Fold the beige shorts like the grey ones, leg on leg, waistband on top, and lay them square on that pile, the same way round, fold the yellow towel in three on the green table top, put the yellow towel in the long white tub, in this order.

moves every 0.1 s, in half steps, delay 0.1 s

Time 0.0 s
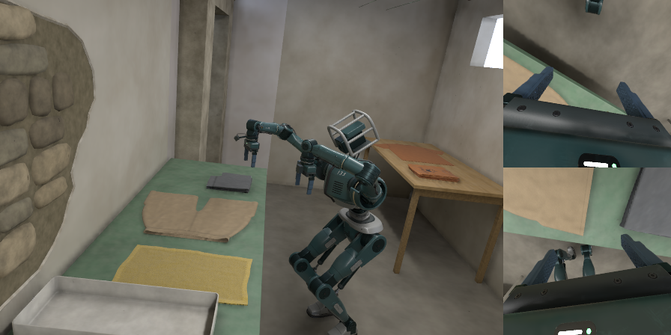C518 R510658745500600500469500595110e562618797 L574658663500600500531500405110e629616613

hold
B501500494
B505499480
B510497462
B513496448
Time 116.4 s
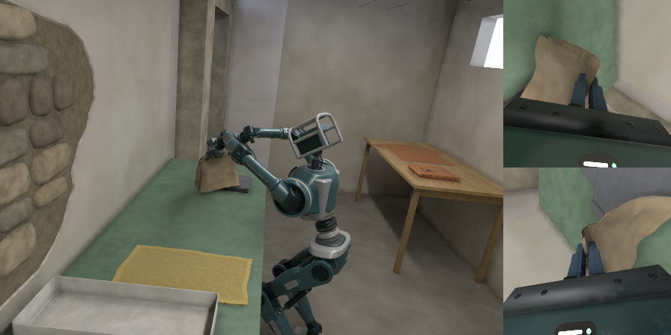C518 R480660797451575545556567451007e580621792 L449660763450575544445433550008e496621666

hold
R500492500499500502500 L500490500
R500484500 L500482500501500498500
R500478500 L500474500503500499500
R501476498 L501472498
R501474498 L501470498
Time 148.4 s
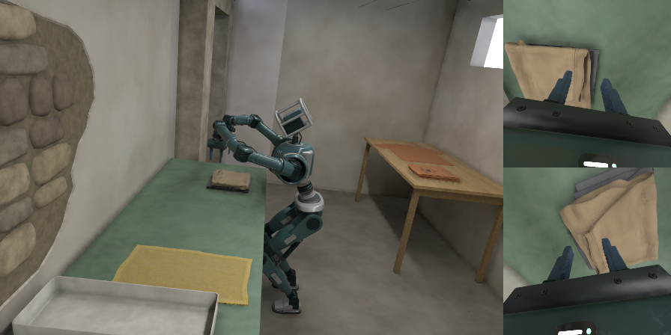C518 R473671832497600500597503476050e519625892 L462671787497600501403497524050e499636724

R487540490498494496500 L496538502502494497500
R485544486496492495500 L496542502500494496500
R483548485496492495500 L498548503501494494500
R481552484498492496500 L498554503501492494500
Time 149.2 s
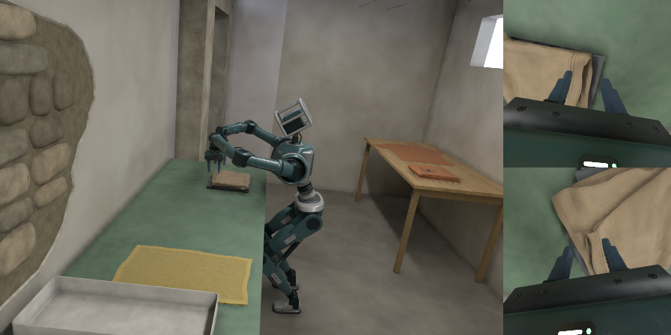C518 R466690827504600496599496486050e512635888 L460690788504600503401504514050e498643723

R486540489498494496500 L499540502502494497500
R489532491498496496500 L499532502501496498500
R494518494498498499500 L500518500
L499506502
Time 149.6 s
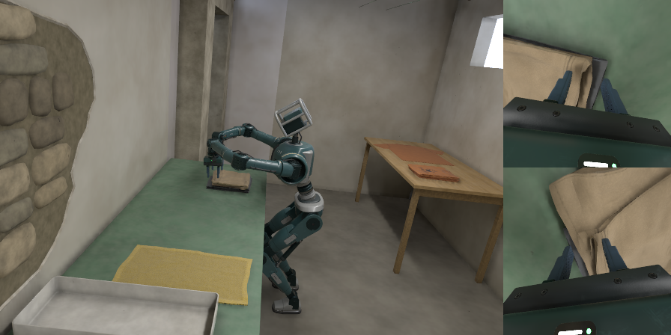C518 R463699824507600494599492491050e509640885 L460698788507600504401507510050e497648723

hold
hold
R506500501501500503505 L506500501502500501504
R513500501500500504509 L512500503501498503509
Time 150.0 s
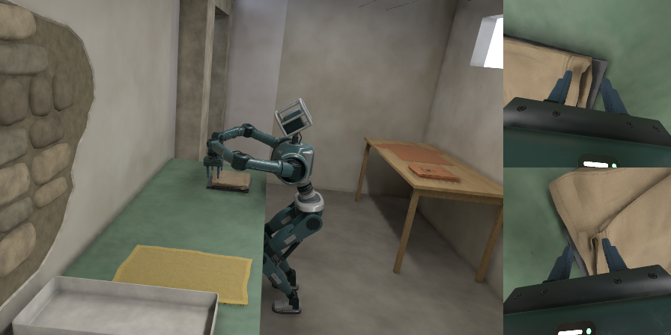C518 R463699824506600494599493491050e508641885 L460699789507600504401506510051e497648723

R515500502501500505500 L513502501501498503500
R511502502501500505500 L511502502500500504500
R504504500 L506504501501500503500
R503506499 L503504499501500503500
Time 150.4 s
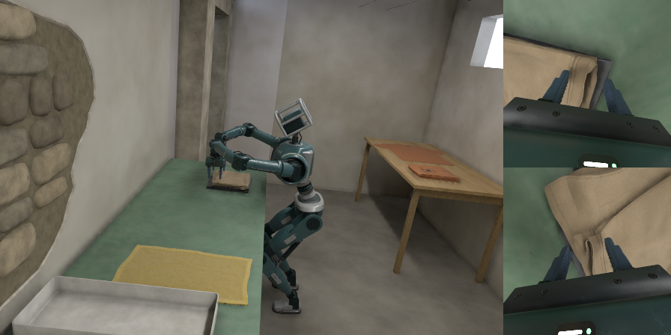C518 R466699824502600495600497491059e510640887 L463699789504600505401504509059e497648721

R500510500500500500500 L500510500
R500514500500500500503 L500514500
R500518500 L502518501
R500520500 L500520500
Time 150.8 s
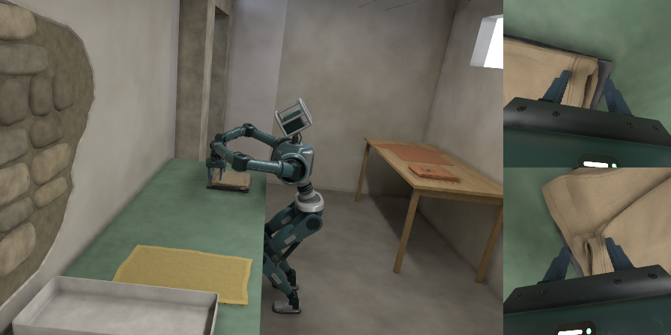C518 R466701825502600495600497491062e510641887 L463701789503600505400503509059e497649720

R500524500e498504499 L500522500
R500526500 L500522500
R500516500 L500516500
R500506500500500500497
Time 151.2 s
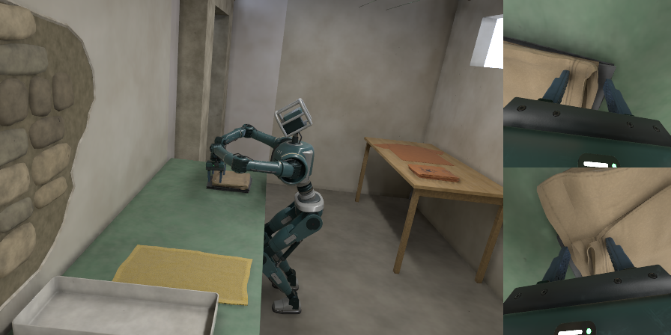C518 R466706825502600495600497491062e509642887 L463706789503600505400503509059e497651720

hold
hold
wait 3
R500502500499500502503 L500502500
hold
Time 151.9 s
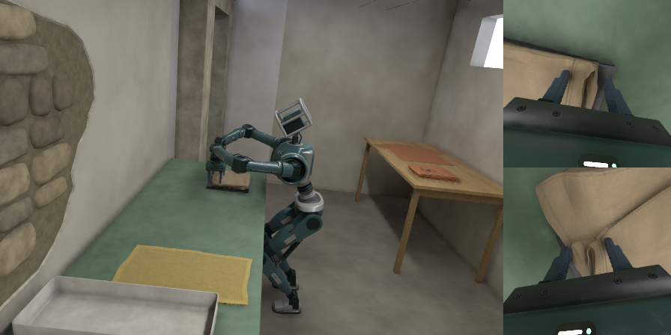C518 R466707825502600495600497491059e509642887 L463706789503600505400503509059e497652720

R500504500 L500504500
R500504500500500500497
L500504500
R500502500
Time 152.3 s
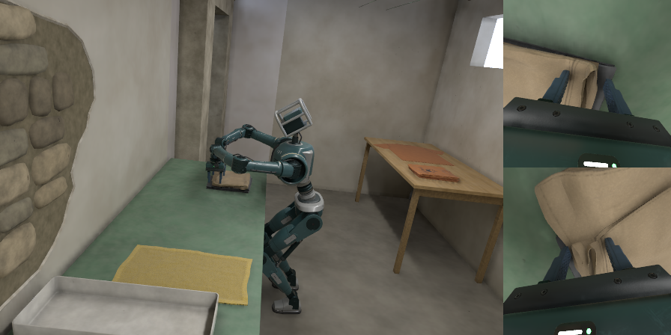C518 R466707825502600494600498491059e509643888 L463707789503600505400503509059e497652720

L500504500
R500504500
hold
R500502500500500500503
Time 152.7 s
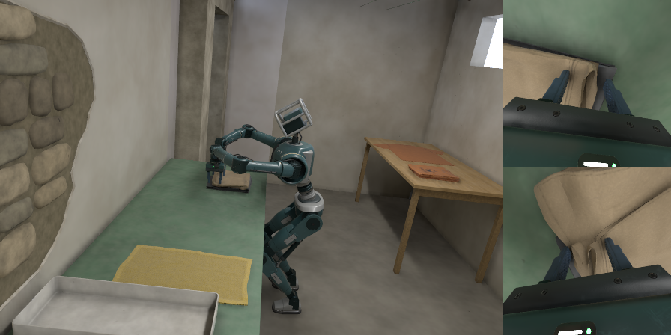C518 R466708824502600494600498491059e509643888 L463707789503600505400503509059e497652720

L500502500
R500502500500500500497
hold
L500502500
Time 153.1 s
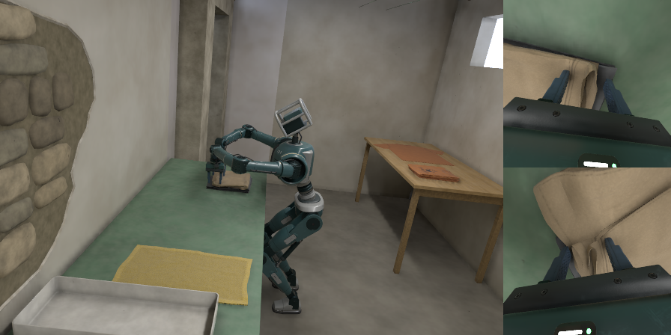C518 R466708824502600494600498491059e509643888 L463707789503600505400503509059e497652720

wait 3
R500502500500500500503
hold
hold
R500500500500500500497
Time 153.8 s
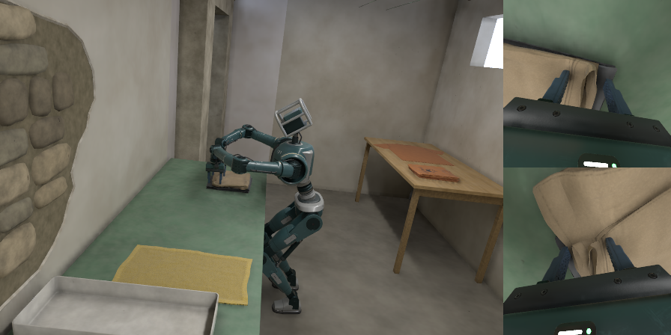C518 R466708824502600494600498491062e509643888 L463707789503600505400503509059e497652720

hold
R500500500500500500496 L502500501500500500493
R503500499 L504500500
R507500500502500501492 L507500500500500500490
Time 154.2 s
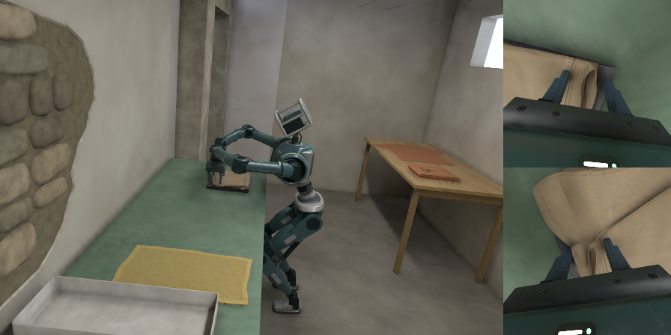C518 R466708824502600494600497491055e509643888 L463707789503600505400503509056e497652720

R509500501 L507500500
R509502501500500500493 L507500500500500500494
R508502498 L507500500
R505502499
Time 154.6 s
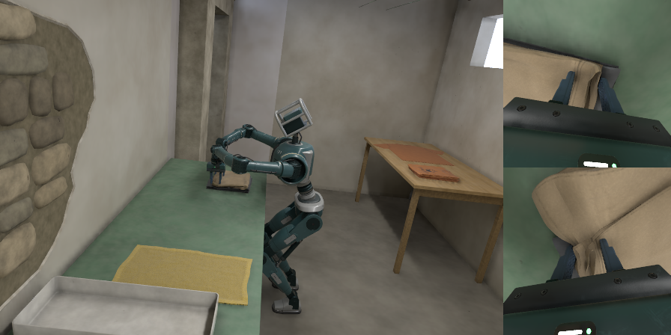C518 R468708824502600495600498491040e510643888 L465707789504600505400503509040e497652719

R503500499 L501502498
hold
hold
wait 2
R497502501500500500506
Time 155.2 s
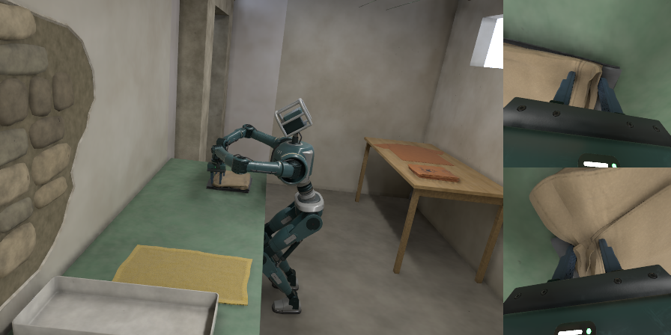C518 R469708824502600495600498491040e510643889 L465707789504600505400503509040e497652719

R493502500500500500512
R493502500
R496500500
R497498501500500504500
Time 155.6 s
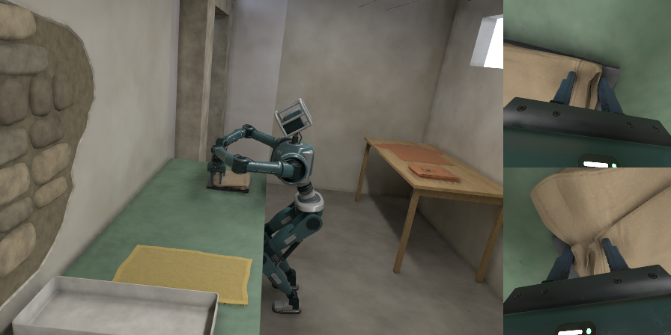C518 R468708824502600495600498491052e509643888 L465707789504600505400503509040e497652719

R498498499501500510500
R500496500502500513500
R500496500502500513500
hold
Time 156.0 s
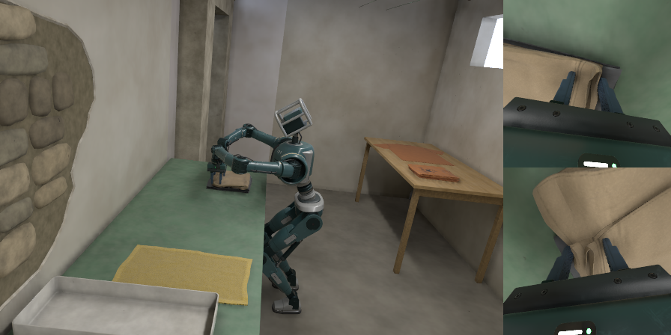C518 R467707824495600495599505491052e510642889 L465707789504600505400503509040e497652719

hold
hold
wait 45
L502498501501500510500
L502496501501500517500
